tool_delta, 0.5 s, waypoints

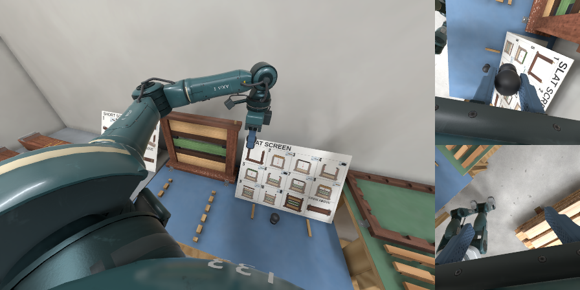R 543 104 -143, 0 100 0, 75 0 -67, 110. L 118 299 409, 0 100 0, 30 0 95, 34. Base. Head 42 38. Camera 649, 0 61 79, 100 0 0

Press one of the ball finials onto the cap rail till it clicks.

R500500500 L567584459500500500466 B500500500 E499500
